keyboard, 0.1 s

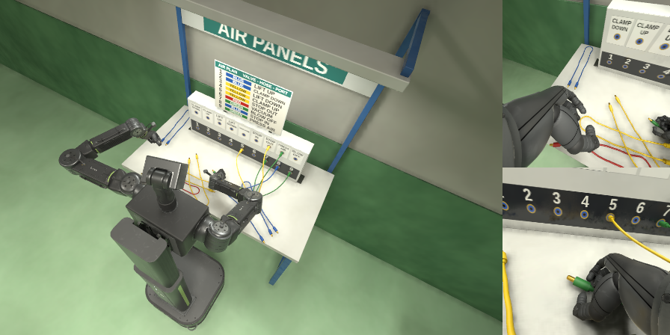R -80 1412 939, -40 83 40, 71 0 71, 14, tips 14 21 90, 14 58 92, 5 37 62, -8 34 56, -18 33 50. L -371 1156 948, 58 78 -21, 25 -42 -87, 13, tips 14 -21 90, 14 -57 91, 5 -37 62, -8 -33 55, -18 -32 50. Base. Camera 2212, 8 81 58, 99 -10 0

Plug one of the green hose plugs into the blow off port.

R> x7 L> x1
